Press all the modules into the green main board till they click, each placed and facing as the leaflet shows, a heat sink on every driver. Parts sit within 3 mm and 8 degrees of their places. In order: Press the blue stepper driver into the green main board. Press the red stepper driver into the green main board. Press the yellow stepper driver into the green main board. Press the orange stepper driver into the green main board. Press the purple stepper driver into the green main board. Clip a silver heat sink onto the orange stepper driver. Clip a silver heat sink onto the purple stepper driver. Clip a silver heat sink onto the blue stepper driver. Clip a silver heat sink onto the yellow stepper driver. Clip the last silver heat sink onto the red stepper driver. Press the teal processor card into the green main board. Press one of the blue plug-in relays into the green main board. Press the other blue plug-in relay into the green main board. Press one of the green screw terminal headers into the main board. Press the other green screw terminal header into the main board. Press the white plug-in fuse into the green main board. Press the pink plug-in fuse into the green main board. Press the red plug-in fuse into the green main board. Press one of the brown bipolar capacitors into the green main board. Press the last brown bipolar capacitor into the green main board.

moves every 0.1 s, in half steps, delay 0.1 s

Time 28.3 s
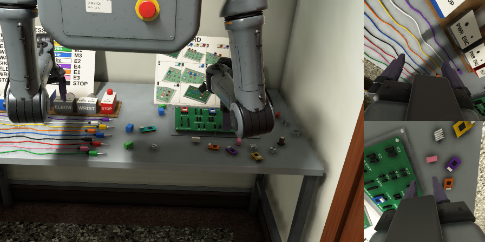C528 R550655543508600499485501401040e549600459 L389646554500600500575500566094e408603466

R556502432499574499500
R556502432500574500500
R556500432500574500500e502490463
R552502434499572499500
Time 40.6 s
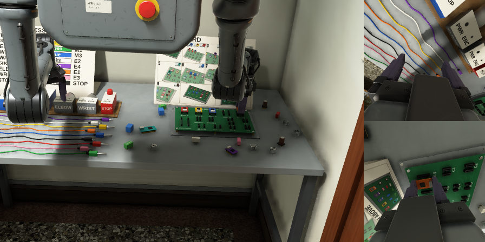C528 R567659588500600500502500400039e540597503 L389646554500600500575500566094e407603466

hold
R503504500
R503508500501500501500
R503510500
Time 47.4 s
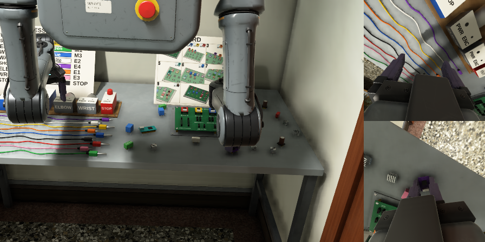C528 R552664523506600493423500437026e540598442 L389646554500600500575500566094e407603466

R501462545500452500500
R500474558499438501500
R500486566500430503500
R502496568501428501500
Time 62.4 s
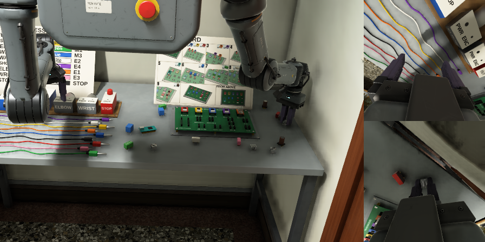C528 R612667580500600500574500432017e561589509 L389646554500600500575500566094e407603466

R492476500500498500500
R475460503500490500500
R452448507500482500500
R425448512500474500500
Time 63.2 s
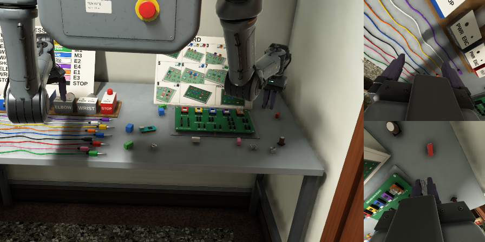C528 R590652584501600500590499456017e549596503 L389646554500600500575500566094e407603466

R384500517500456500500
R393506517500460500500
R403512515500466503500
R428518512500474503500
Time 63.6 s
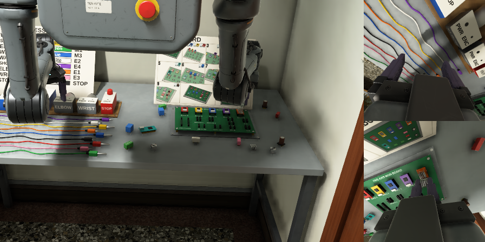C528 R564652588501600500599499487017e540598501 L389646554500600500575500566094e407603466

R452522507500482500500
R477522503500490500500
R493518502
hold
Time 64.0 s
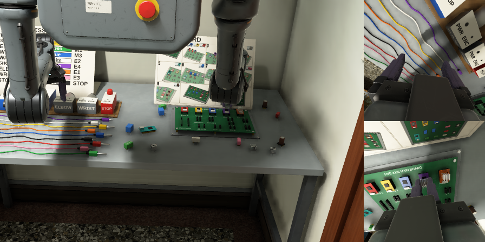C528 R553656590500600500600500502017e538598501 L389646554500600500575500566094e407603466

R500502500
hold
hold
R500504500
R501508501
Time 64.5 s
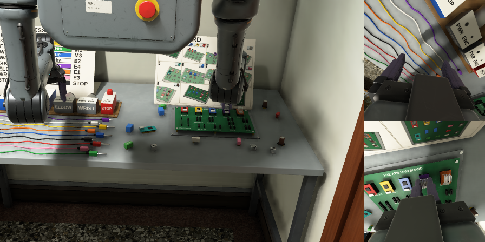C528 R553657590500600500600500502017e538598501 L389646554500600500575500566094e407603466

R501510501
R499514499
R499514499
R498518496
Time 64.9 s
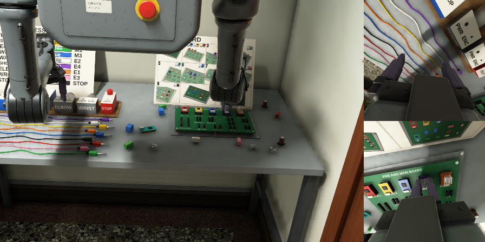C528 R553659590500600500600500502017e538598501 L389646554500600500575500566094e407603466

R498518496
hold
R500508497
R499500499
R499498499
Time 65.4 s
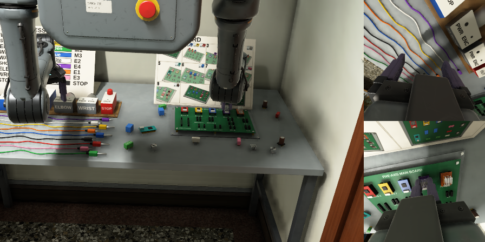C528 R553659590500600500600500502017e538598501 L389646554500600500575500566094e407603466

hold
hold
R500498500499500501510
R500500500499500501509
hold
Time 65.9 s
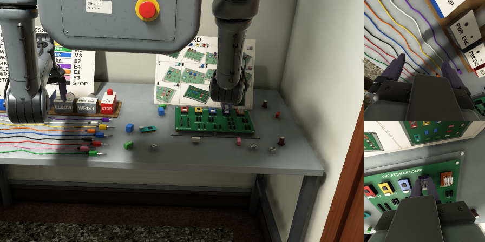C528 R553659590500600500600500502017e538598501 L389646554500600500575500566094e407603466

hold
hold
hold
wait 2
R500482500
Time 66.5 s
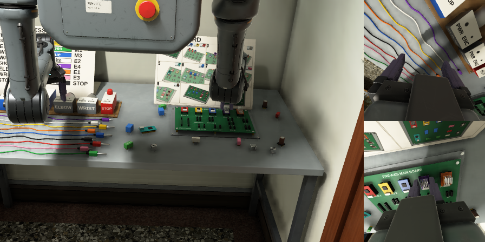C528 R553659590499600499600501502026e538598502 L389646554500600500575500566094e407603466

R501464496500502500500
R509470481501512499500
R522486463500528500505
R536496435499548501500
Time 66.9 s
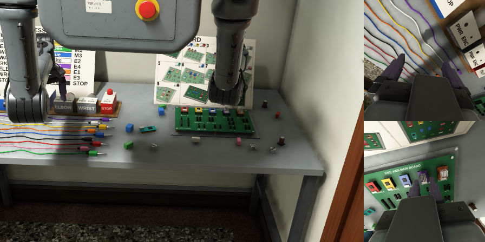C528 R554653587500600500600500495026e537599499 L389646554500600500575500566094e407603466

R547498415500566500500
R553502404499574499500
R555502401499574499500e487512427
R555500404500574500500
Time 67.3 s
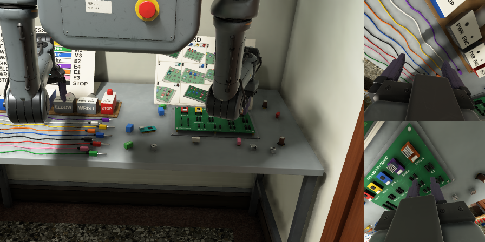C528 R565653568500600500585500447031e535602485 L389646553500600500575500566094e408603466

R554500405500574500500
R554502402499574499500
R554502402499574499500
R554502405500574500500
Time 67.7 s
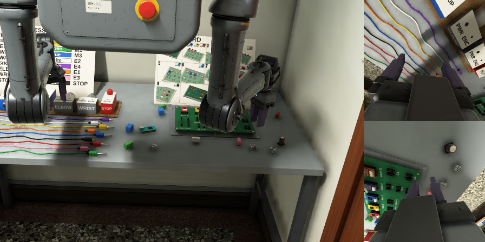C528 R577653546500600500542500409031e531603470 L389646554500600500575500566094e408603466

R551506411500570500500
R541520428499554499500
R526536453499536499500
R512542478499518499500
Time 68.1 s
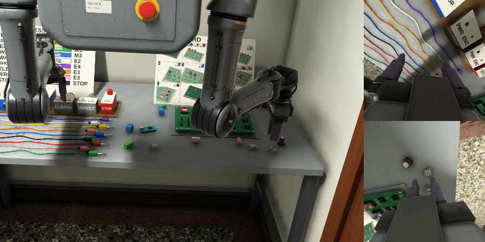C528 R587656529500600500496500400031e526603462 L389646553500600500575500566094e408603466

R504536496
R503520500
R500506500
hold
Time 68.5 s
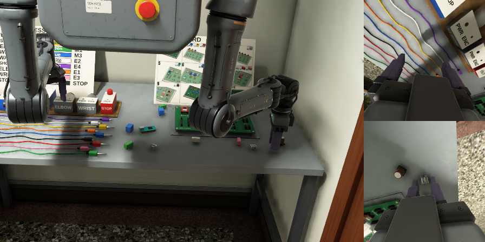C528 R588662527501600500491500400031e525603462 L389646554500600500575500566094e407603466

hold
R500510500
R501520499
R500520500500502503500
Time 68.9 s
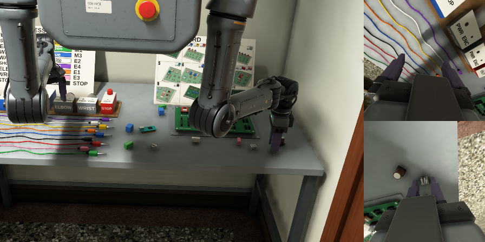C528 R588664527501600500491500400031e525603462 L389646554500600500575500566094e407603466

R500514500501502501478
R500508503500500500500
hold
R500502500
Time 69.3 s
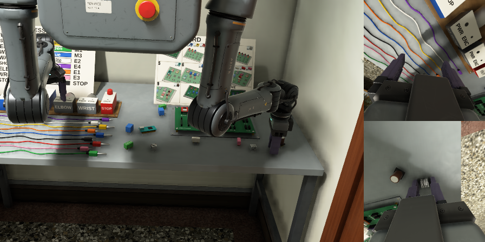C528 R588667527500600500491500400031e524603464 L389646554500600500575500566094e407603466

hold
hold
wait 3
R497490503500498500500
R493478507500494500500
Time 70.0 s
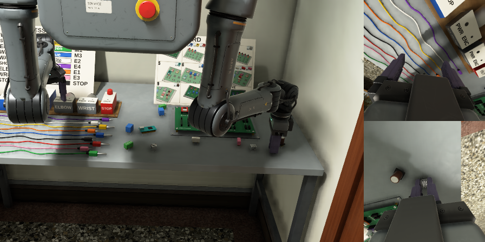C528 R588667527500600500491500400017e525603464 L389646554500600500575500566094e407603466

R482460522500482500500
R470446540500468500500
R452444565500452500500
R434452584500436500500
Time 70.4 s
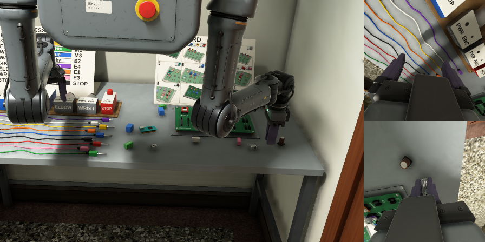C528 R584658532500600500505500400017e527603462 L389646554500600500575500566094e407603466

R425470594501428501500
R422486600500424503500
R421494601499422501500
R421498601500422500500
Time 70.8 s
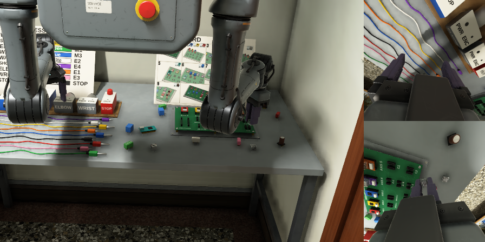C528 R568651552500600499555499417017e532603470 L389646554500600500575500566094e407603466

R421500601501424501500
R422500600501426501500
R426504592501428501500
R434510584501436501500
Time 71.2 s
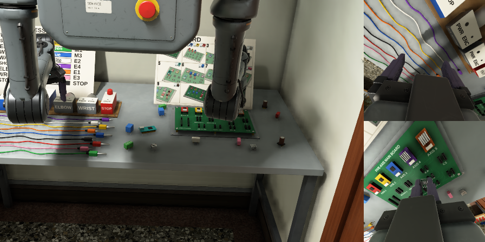C528 R551651574501600499592499462017e534602486 L389646554500600500575500566094e407603466

R449518562501452501500
R467522540501468501500
R485522519501484501500
R496518504500496500500
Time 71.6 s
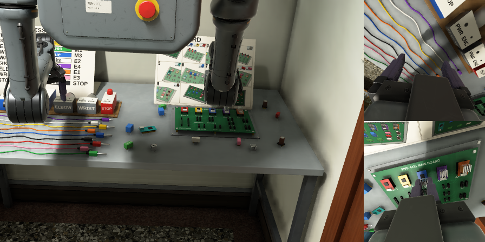C528 R539655589500600500600500500017e534599499 L389646554500600500575500566094e407603466

R500510500
hold
hold
hold
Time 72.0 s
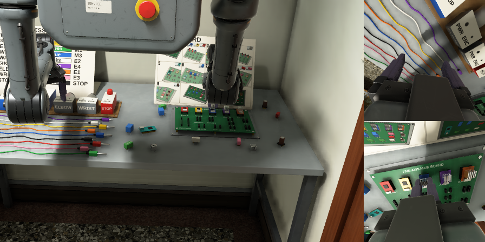C528 R539657589500600500600500502017e534599500 L389646554500600500575500566094e407603466

R500504500
R500506500500498500500
R500510500
R501514499
R501514499
